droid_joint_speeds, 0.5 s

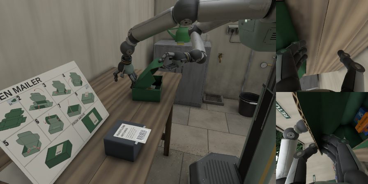R joints 62 35 -122 121 63 -34 -136, 525 25 197, 82 57 -9, -12 2 -99, 0, tips 0 -12 145, 23 6 146, 0 5 146, -23 3 145. L joints 90 4 -126 45 -39 26 -34, 742 32 72, 20 -31 -93, 98 1 21, 87, tips 0 55 145, 23 -51 147, 0 -51 147, -23 -50 147. Torso joints 823. Base. Camera 441 958 460, 21 -88 -43, -97 -22 -1

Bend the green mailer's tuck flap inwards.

[-0.50, -0.17, 0.23, -0.67, 0.26, 0.84, -0.33, 1.00, 0.000, 0.000, 0.000, 0.000, 0.003, 0.000, 0.000, 0.000, 0.000, 0.000, -0.003, -0.001, 0.00, 0.00, 0.00, 0.00, 0.00, 0.00, 0.00, 0.26, 0.000, 0.000, 0.000, 0.000, -0.004, -0.001, 0.000, -0.002, -0.002, 0.000, -0.006, 0.000, 0.002, 0.000, 0.000, 0.000]
